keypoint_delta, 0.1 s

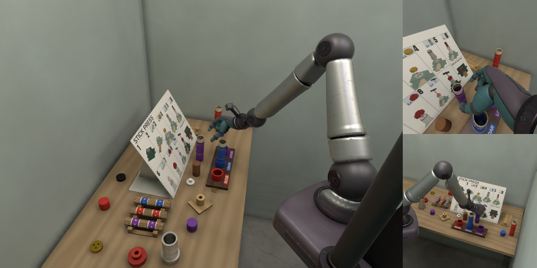R 69 675 941, -64 77 -8, -12 0 99, 41, tips 15 8 124, 15 85 125, 6 43 74, -10 40 66, -22 39 60. Base. Camera 834, 2 58 81, 100 -4 0

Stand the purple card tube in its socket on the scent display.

R484501528520501468493501471t499500500i500500500m500500500r500500500l501500500 B500500500
